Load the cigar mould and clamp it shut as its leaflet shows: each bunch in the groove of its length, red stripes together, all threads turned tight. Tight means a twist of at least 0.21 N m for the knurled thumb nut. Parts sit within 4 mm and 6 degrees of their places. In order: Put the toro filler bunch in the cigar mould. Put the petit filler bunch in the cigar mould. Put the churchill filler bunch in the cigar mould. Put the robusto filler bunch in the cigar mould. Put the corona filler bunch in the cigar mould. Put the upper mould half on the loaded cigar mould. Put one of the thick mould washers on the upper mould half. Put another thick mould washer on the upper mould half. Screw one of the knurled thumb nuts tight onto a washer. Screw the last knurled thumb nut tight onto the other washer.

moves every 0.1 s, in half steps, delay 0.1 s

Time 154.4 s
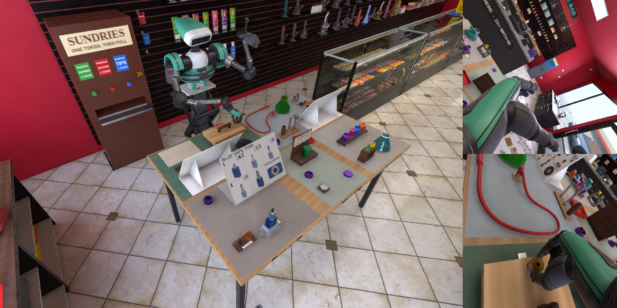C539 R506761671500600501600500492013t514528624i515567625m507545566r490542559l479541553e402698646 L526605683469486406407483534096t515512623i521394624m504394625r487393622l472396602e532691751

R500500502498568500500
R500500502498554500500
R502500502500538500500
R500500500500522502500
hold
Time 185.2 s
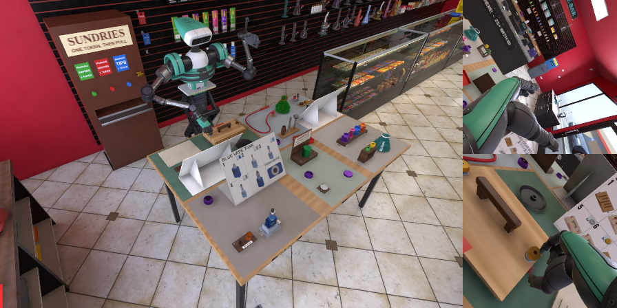C539 R447761632500600500584500446028t515520624i515582625m506544571r490541562l478540555e345686647 L526605683469486406407483534096t515512623i521394624m504394625r487393622l472396602e532691751

R489498535i501490499m500500502r500500502
R501500538i502491499l500500502
R518500533i502496500r500500502
R525500522i501500501
R529500508i500503501r500499501l501500501
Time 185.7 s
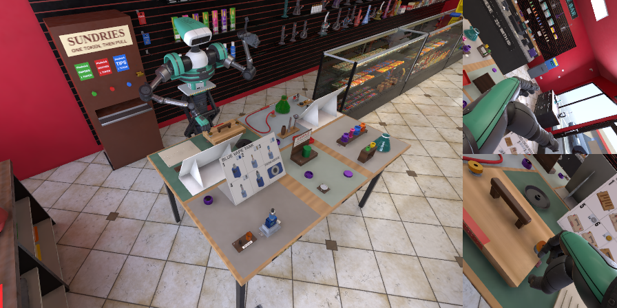C539 R445761639500600500584500446022t515519624i515570624m506544574r490541565l478540558e343686649 L525605683469486406407483534096t515512623i521394624m504394625r487393622l472396602e532691751

R530500498i499504501
R527500486
R520498475i499505501l500499501
R510498467i499506501
R499500464i498507501
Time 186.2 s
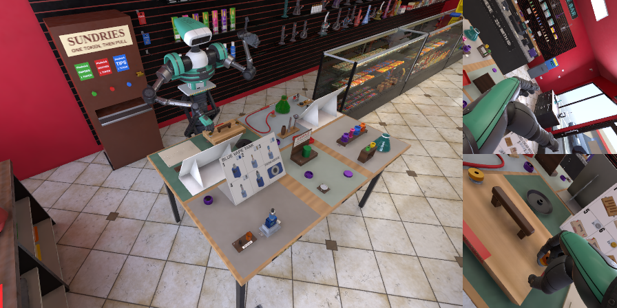C539 R452761638500600501584500446022t515520624i516570625m506544574r490540566l479540559e349690647 L525605683469486406407483534096t515512623i521394624m504394625r487393622l472396602e532691751

R483500463i498506500
R472502472
R465500485i499498499
R466500502i499495500
R471500516i500494500
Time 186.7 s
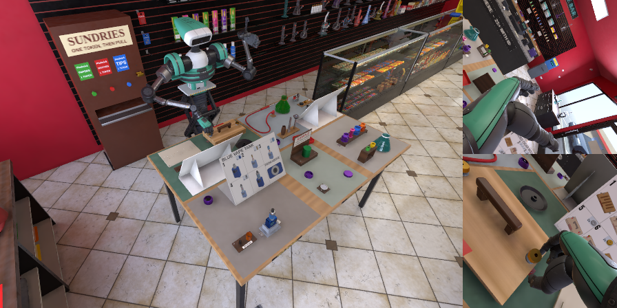C539 R448761632500600500584500446027t515520624i514580626m506544574r490540566l478539560e346687647 L526605683469486406407483534096t515512623i521394624m504394625r487393622l472396602e532691751

R480500527i501493500
R492500531i502493499
R503500536i502492499e502500498
R518500535
R526500526
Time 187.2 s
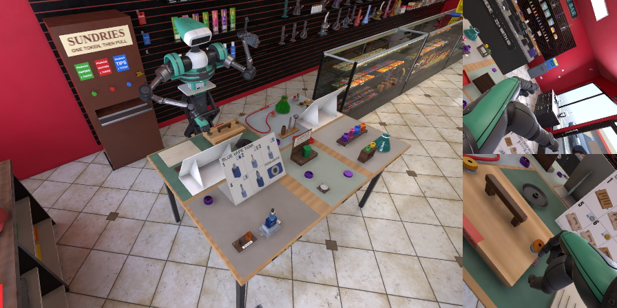C539 R444761637500600500584500445023t515519624i514571625m507544574r490540566l478539560e342685649 L525605683468486406407483534096t515512623i521394624m504394625r487393622l472396602e532691751

R531500510i500502501
R530500498i500503501
R527498486i500503501
R520500475i499504500
R510498467i499506500
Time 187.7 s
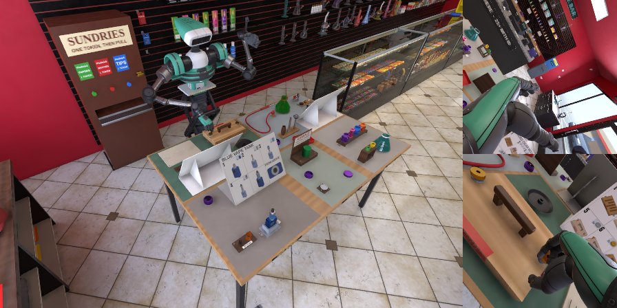C539 R451761639500600501584500446022t515520624i516570625m506544574r490540566l478539560e348690647 L526605683469486406407483534096t515512623i521394624m504394625r487393622l472396602e532691751

R499500464i498507500
R482500465
R472502474
R465500485
R464500501i500495500
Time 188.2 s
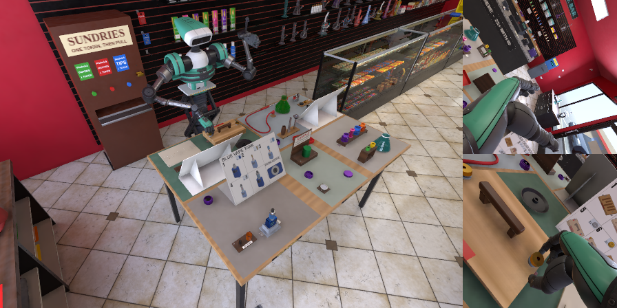C539 R450761632500600500584500446027t515520624i514580625m506544574r490540566l478539560e347688647 L526605683469486406407483534096t515512623i521394624m504394625r487393622l472396602e532691751

R471500516i500494500
R478500525i501492500
R492500531i502491500
R501500538i502491500
R518500535i502495500
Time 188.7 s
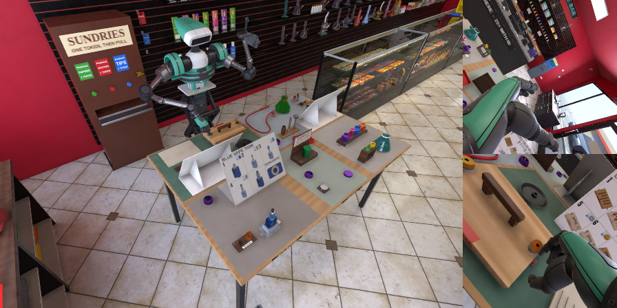C539 R444761635500600500584500445025t515519624i514575625m506544574r490540566l478539560e342685649 L525605683469486406407483534096t515512623i521394624m504394625r487393622l472396602e532691751

R526500524
R529500510i500502500
R530500498i500504500
R527500486i499504500
R520498475i499505500
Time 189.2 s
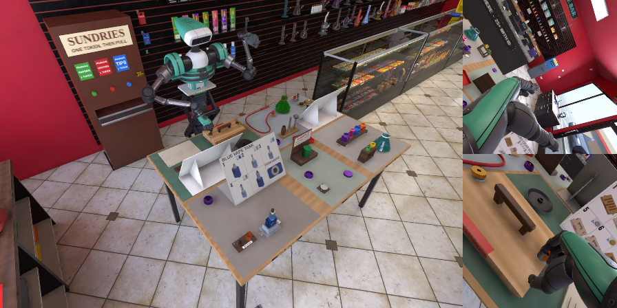C539 R450761640500600500584500446022t515519624i516570625m506544574r490540566l478539560e347689648 L526605683469486406407483534096t515512623i521394624m504394625r487393622l472396602e532691751

R510498469i499507501
R499500464
R483500463i498506500
R472500472
R465500487i498498499
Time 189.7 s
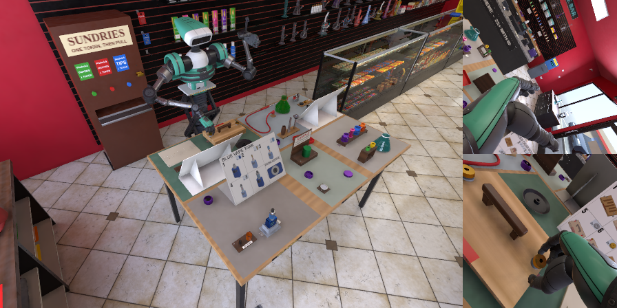C539 R452761634500600500584500446027t515520624i516579626m506544574r490540566l478539560e348689647 L526605683469486406407483534096t515512623i521394624m504394625r487393622l472396602e532691751

R466500502i499495500
R471500516i500494500
R478500527i501492500
R490500533i502491500
R503500536i502491499
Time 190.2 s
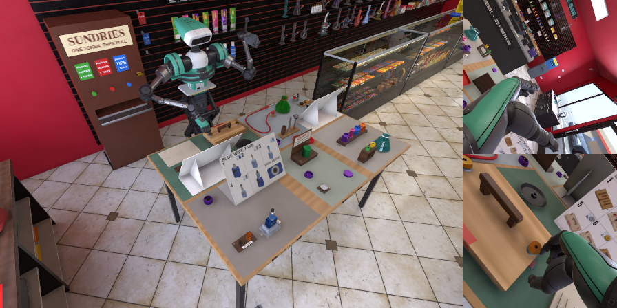C539 R444761633500600500584500445027t515519624i513579625m506544574r490540566l478539560e343685649 L525605683469486406407483534096t515512623i521394624m504394625r487393622l472396602e532691751

R517500537
R526500526e521514493
R531500512i500502501
R530500498i500503501
R525500486i500504501
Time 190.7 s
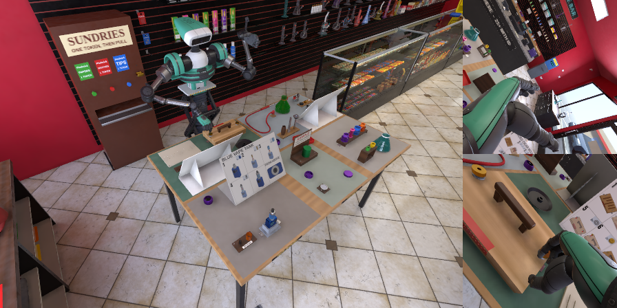C539 R448761640500600500584500446022t515519624i515570625m507544574r490540566l478539560e346688648 L526605683469486406407483534096t515512623i521394624m504394625r487393622l472396602e532691751

R520500475i500504500
R510500469i499505500
R501500464i498506500
R503500464i498505500
R510500471i498501500
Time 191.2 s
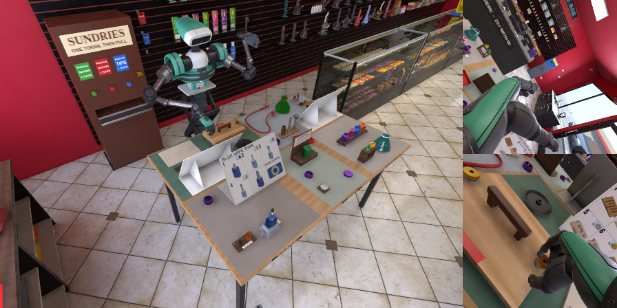C539 R453761635500600500584500446025t515520624i516576625m506544574r490540566l478539560e349690647 L526605684469486406407483533096t515512623i521394624m504394625r487393622l472396602e532691751

R511500485i499499500
Ri500498500
hold
Ri501498500
R500498500
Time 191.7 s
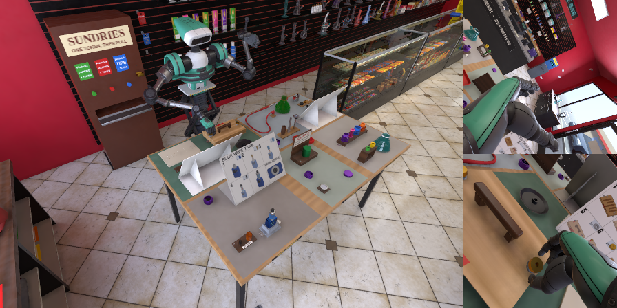C539 R454762631500600500584500446025t515519624i514576625m506544574r490540566l478539560e351691646 L525605683469486406407483534096t515512623i521394624m504394625r487393622l472396602e532691751

hold
R496498504
R487500511
R479500509
R472500496
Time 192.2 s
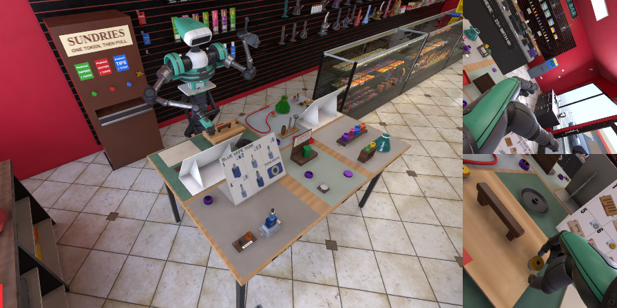C539 R453762633500600500584500446025t515519624i515575625m506544574r490540566l478539560e350690646 L526605683469486406407483534096t515512623i521394624m504394625r487393622l472396602e532691751

R469500492
R466502498i500495500
R467502510i500493500
R472500522i501491499
R482500531i501490499
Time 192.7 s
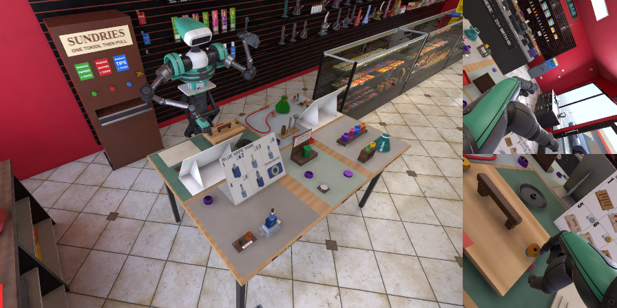C539 R445761632500600500584500445027t515519624i514579626m506544574r490540566l478539560e344686648 L526605683469486406407483534096t515512623i521394624m504394625r487393622l472396602e532691751

R497500538i502491499
R512500535
R522502530
R527500516i500503501
R530500504i499505501
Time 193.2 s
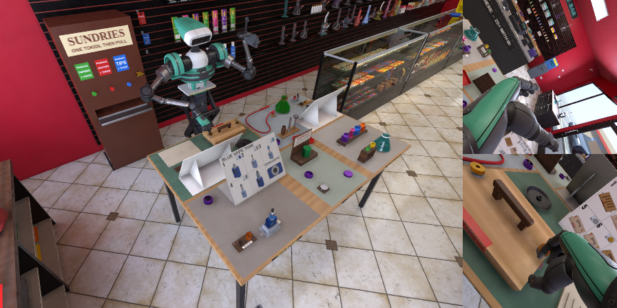C539 R447762640500600500584500446022t515519624i516569625m506544574r490540566l478539560e344687649 L526605683469486406407483534096t515512623i521394624m504394625r487393622l472396602e532691751

R529500490
R524500480i499505500
R514500469i499506500
R503500464i499507500e505490492
R489500461
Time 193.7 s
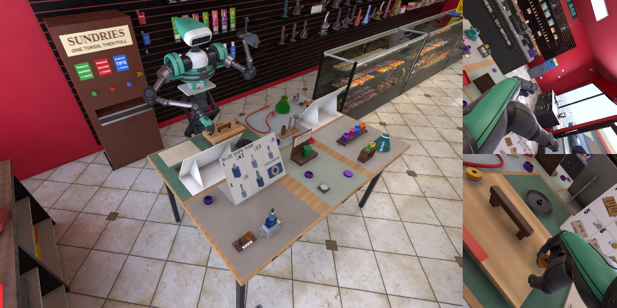C539 R453762637500600501584500446023t515520624i516572625m506544574r490540566l478539560e349691647 L526605684469486406407483534096t515512623i521394624m504394625r487393622l472396602e532691751

R476500468i498503500
R467500482i498499500
R464500495i499496500
R469500512i500495500
R476500522i501493500
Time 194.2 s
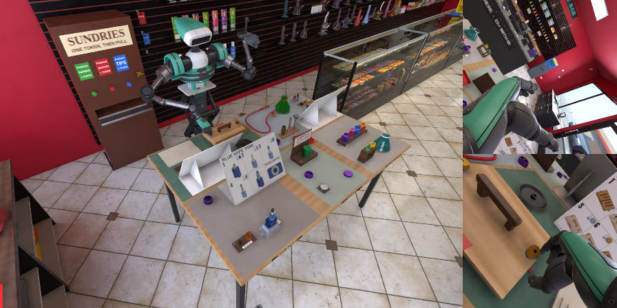C539 R446762632500600500584500446028t515519624i513580625m506544574r490540566l478539560e345687647 L525605683469486406407483534096t515512623i521394624m504394625r487393622l472396602e532691751

R486500531i502493500
R499500536i502492500
R513500537i502493500
R524500530
R531500516i501501500
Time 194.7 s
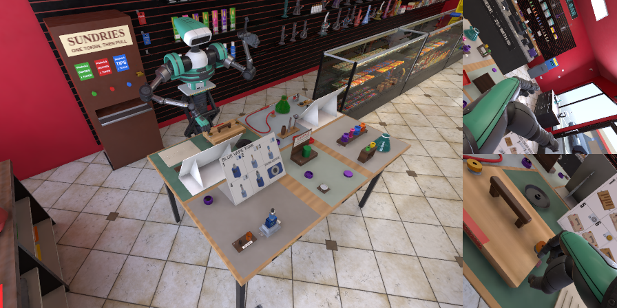C539 R445762639500600500584500445022t515519624i515570625m507544574r490540566l478539560e343686649 L525605683469486406407483534096t515512623i521394624m504394625r487393622l472396602e532691751

R532500502i500503500
R529500488i500504500
R522500479i499504500
R512498471i499505500
R501498464i498506500
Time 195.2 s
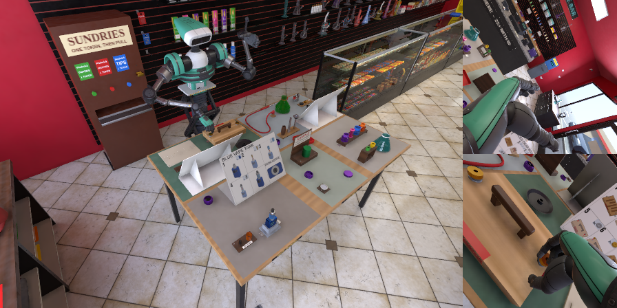C539 R452762638500600501584500446022t515520624i516570625m506544574r490540566l478539560e349691647 L526605683469486406407483534096t515512623i521394624m504394625r487393622l472396602e532691751

R487500463
R474500468i498502500
R467500484i499498500
R464500497i499495500
R469500514i500494500
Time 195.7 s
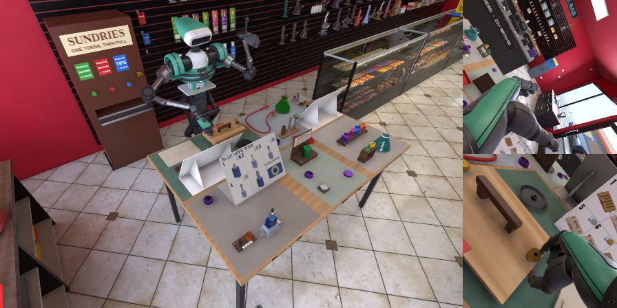C539 R448762632500600500584500446027t515520624i514580625m506544574r490540566l478539560e346688647 L526605683469486406407483534096t515512623i521394624m504394625r487393622l472396602e532691751

R476500524i501493500
R488500531i502491500
R499500536i502492500
R513500537i502494500
R526500528
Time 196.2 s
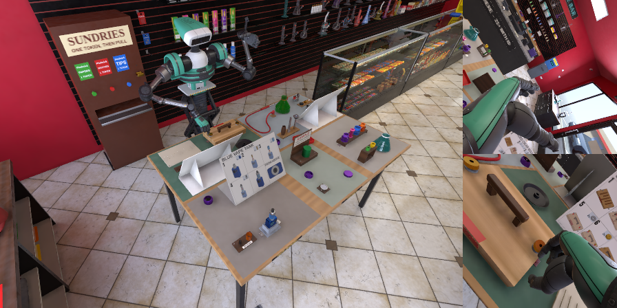C539 R444762637500600500584500445023t515519624i515571625m507544574r490540566l478539560e342686649 L525605683469486406407483534096t515512623i521394624m504394625r487393622l472396602e532691751

R525496522500490500500i500501500
R511488519500476500500i500503500
R503482512500464500500i500504500
R502478500500460498500
R509482485500458500500e505472484
